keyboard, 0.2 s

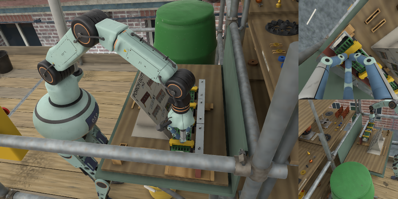R 50 675 553, 0 100 0, -7 0 100, 5, tips 0 -11 147, 9 6 146, -8 5 147. Base. Camera 879, -7 65 76, 99 11 0

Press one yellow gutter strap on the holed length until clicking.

> d1 f12 w1
